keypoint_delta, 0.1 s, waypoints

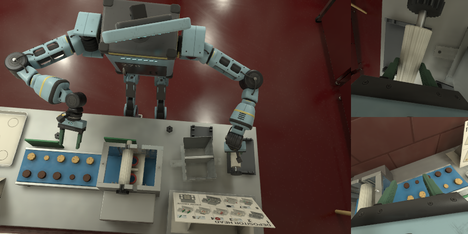R -399 1174 369, -18 58 -80, -98 0 22, 68. L 443 1404 415, 29 96 -2, -95 30 5, 53. Base. Camera 1506, 7 91 40, 100 -7 0

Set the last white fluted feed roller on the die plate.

R500501500 L446430477456493497442526498 B500500500
